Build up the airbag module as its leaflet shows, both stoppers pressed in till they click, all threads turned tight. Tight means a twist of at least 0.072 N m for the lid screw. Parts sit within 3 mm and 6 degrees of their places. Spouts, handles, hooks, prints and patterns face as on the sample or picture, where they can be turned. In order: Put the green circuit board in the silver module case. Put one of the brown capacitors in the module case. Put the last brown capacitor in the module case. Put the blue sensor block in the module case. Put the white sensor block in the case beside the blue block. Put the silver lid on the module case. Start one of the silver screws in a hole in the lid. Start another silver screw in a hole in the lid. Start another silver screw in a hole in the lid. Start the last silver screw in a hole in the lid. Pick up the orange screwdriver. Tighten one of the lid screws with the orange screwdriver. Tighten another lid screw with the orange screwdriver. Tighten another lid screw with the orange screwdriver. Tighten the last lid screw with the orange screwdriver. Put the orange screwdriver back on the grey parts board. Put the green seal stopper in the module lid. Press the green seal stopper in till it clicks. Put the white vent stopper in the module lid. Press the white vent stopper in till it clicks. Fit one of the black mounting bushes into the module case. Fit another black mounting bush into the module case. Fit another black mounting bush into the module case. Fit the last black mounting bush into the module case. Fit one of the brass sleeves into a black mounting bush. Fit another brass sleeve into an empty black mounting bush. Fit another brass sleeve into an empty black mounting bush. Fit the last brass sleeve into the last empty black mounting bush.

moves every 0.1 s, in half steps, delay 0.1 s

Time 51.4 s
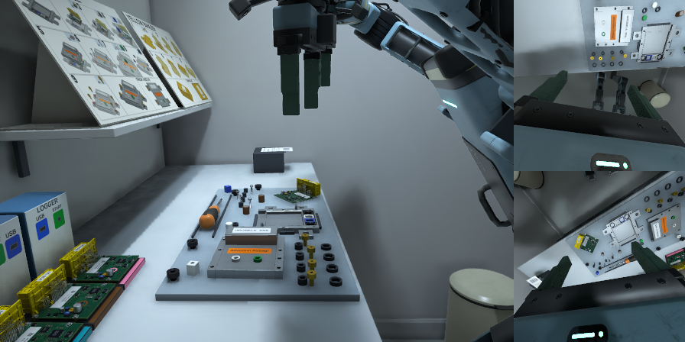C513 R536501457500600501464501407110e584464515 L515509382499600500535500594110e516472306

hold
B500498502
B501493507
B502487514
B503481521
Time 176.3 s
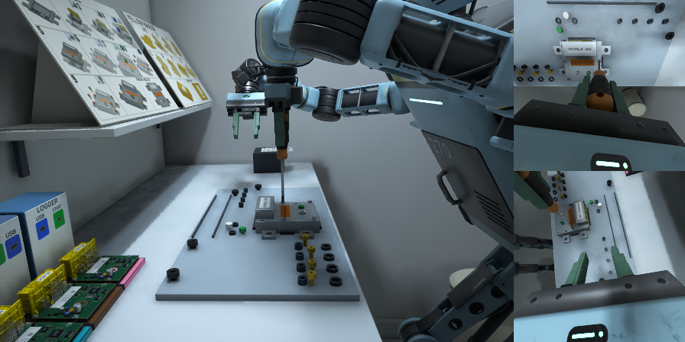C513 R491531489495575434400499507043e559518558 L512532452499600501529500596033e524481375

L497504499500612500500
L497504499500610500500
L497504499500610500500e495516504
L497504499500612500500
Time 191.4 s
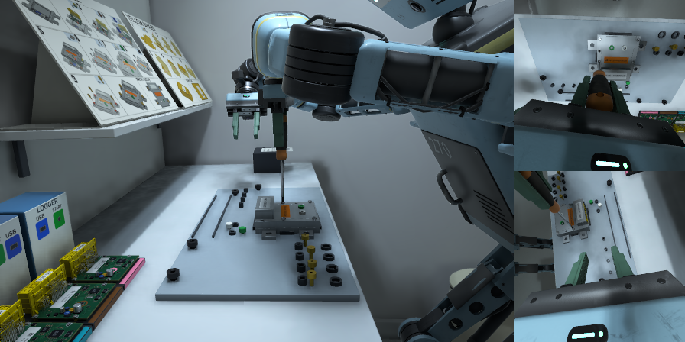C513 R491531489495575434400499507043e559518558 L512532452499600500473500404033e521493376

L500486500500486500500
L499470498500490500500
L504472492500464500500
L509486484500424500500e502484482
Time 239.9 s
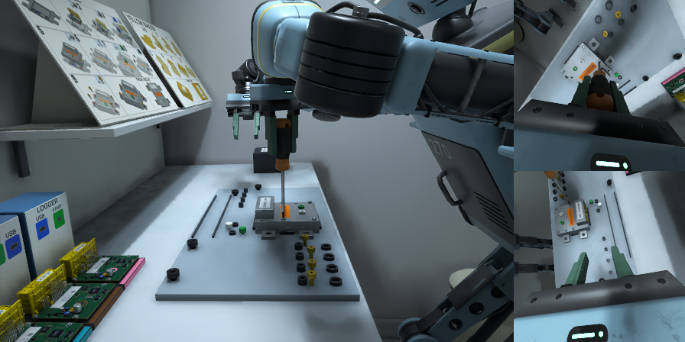C513 R492532489495575434400499507043e559518558 L510532425498600501411499455033e522495350

L499494498498430501500e504482499
L500498500501412502500
L500500500503398501500
L500500500503392501500e504486494
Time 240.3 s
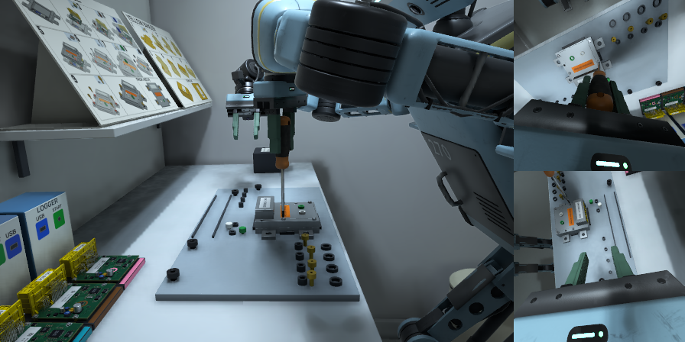C513 R491532489495575434400500507043e559518558 L510531425498600499444498417033e523492350

L502500499502392499500
L502498499502392499500e504480500
L500500500500390500500
L500498500500390500500
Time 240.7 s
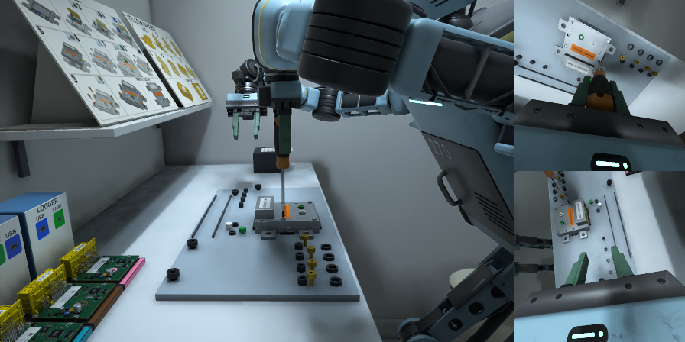C513 R491531489495575434400500507043e559518558 L510531425498600500513500401033e524489349

L503500501502390499500e505486496
L501500502503390501500
L500500500500392500500e507476502
L500498500500390500500
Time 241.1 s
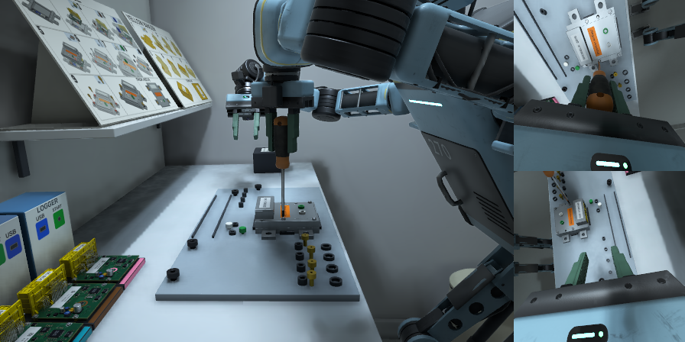C513 R491532489495575434400500507043e559518558 L510531425498600500588502452033e525486349

L503498501502390499500
L501500502503390501500e506482500
L500500500500390500500
L500498500502392499500e508478499
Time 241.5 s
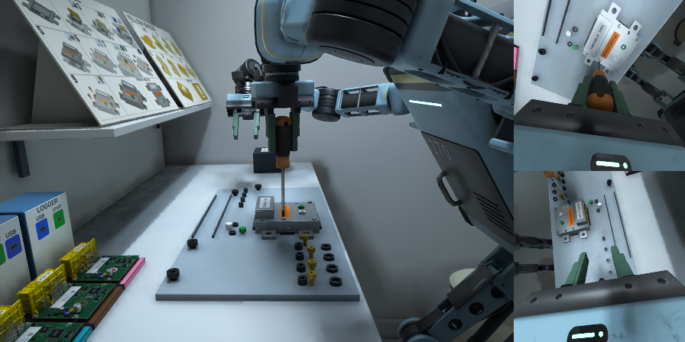C513 R491532489495575434400500507043e559518558 L510531425498600500594502533033e526481349

L501500502502392499500
L500500500502390499500e508476505
L500500500500390500500
L501498502501390502500
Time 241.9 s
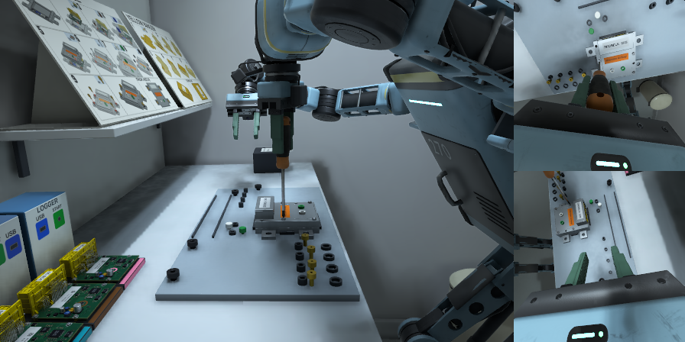C513 R491532489495575434400500507043e559518558 L510531425498600500539501592033e528477349

L500500500501392502500e512472504
L500500500502404499500
L500500500502422499500
L498506501500454500500
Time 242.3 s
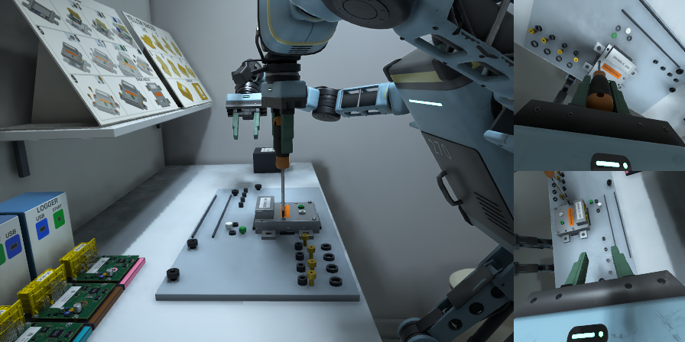C513 R491532489495575434400499507043e559518558 L510531425498600500462499593033e530471350

L500510500
L500508500500498500500
hold
hold
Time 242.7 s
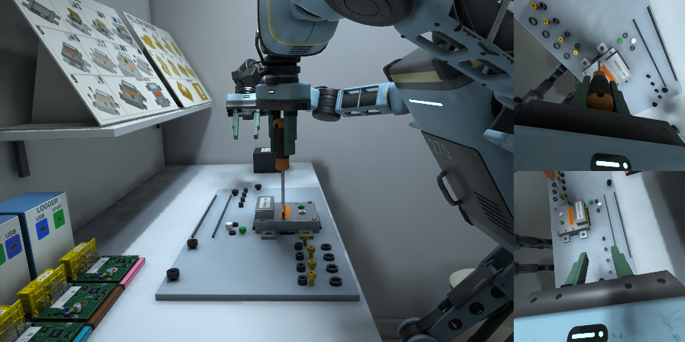C513 R491532489495575434400500507043e559518558 L510532425498600500444499583033e530471350

L500506500500548500500
L500506500498594501500e490520497
L499506498498610501500
L499506498500608500500
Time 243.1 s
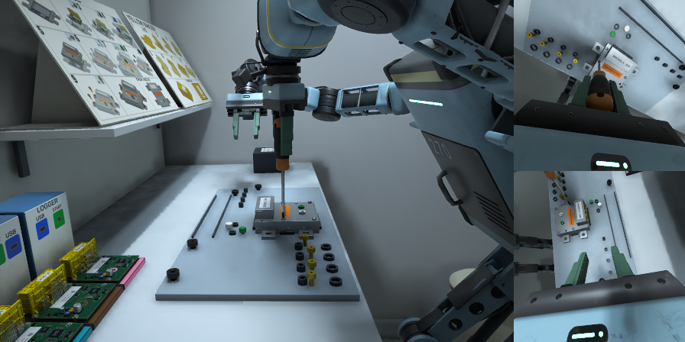C513 R491531489495575434400499507043e559518558 L510532425498600500484500599033e529473350

L499506498500602500500e492522496
L499506498498598501500
L499506498498602501500
L499506498498608501500e491522499
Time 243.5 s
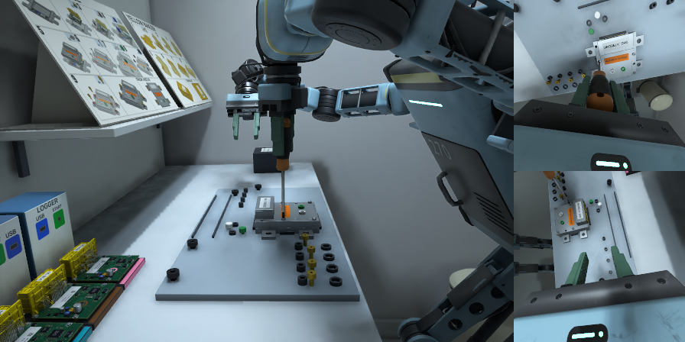C513 R492532489495575434400499507043e559518558 L511532425498600500557501582033e528478349

L497506499497610499500
L499506498497612499500e492522501
L499506498498612501500
L499506498498612501500e494520500
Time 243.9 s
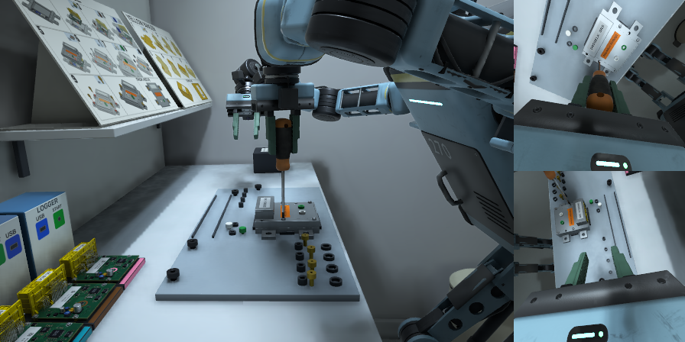C513 R491532489495575434400499507043e559518558 L511532425498600500599502514033e526482349

L497506499498612501500
L497506499497612499500e494522500
L497506499497612499500
L499506498498612501500e496518500
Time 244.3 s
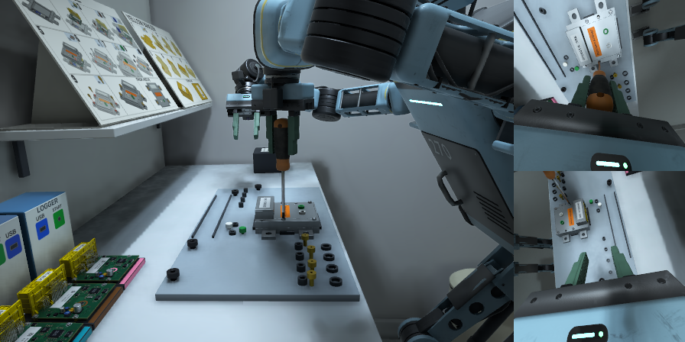C513 R491532489495575434400499507043e559518558 L510532425498600500583502444033e525486349

L499508498498612501500
L497508499498612501500e496514501
L497508499497612499500
L497508499497610499500
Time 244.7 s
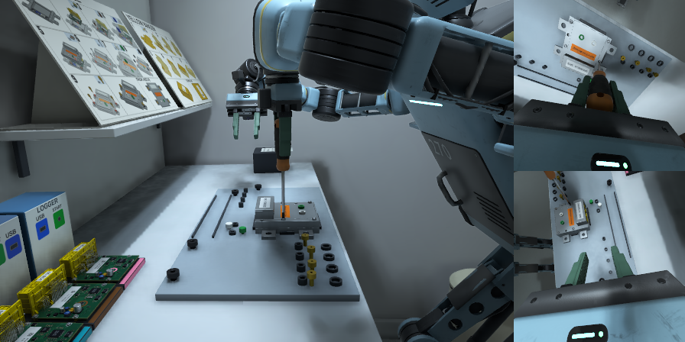C513 R492531489495575434400499507043e559518558 L510532425498600500514501401033e524490349

L499508498498612501500e496516501
L499508498498610501500e497512503
L497508499498604501500e496516506
L497508499498590501500e496516506
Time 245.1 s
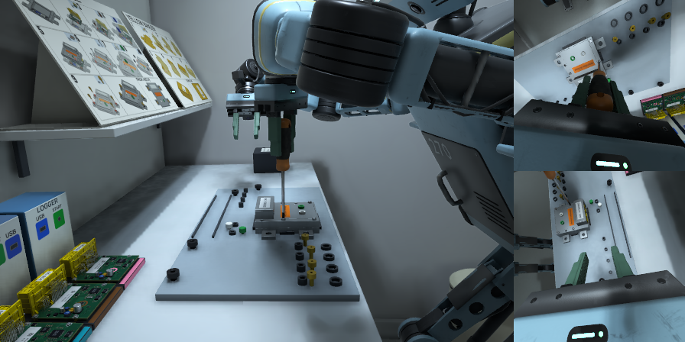C513 R492531489495575434400499507043e559518558 L510532425498600501437499423033e523493349

L497508499498554501500e498510501
L499508498498520501500
hold
hold
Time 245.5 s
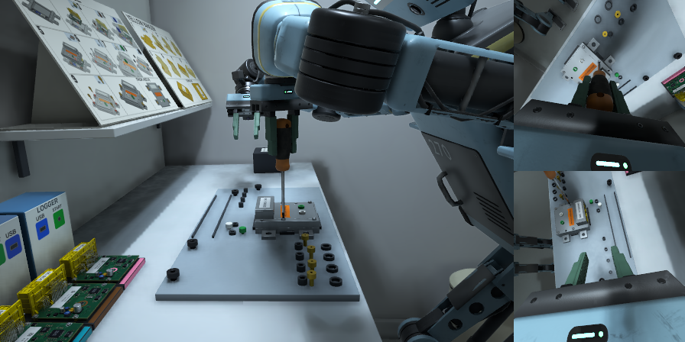C513 R492532489495575434400499507043e559518558 L510532425498600501410499455033e523494350

L497500499498492501500
L497494499498478501500
L499492498500454500500
L499494498501432502500
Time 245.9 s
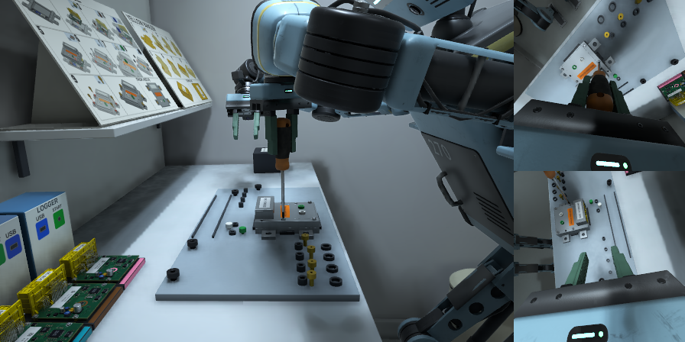C513 R491532489495575434400500507043e559518558 L510531425498600500417499445033e523494350

L501498497500412500500e504484494
L500500500500398500500
L500500500501392502500
L502500499502390499500e505484496
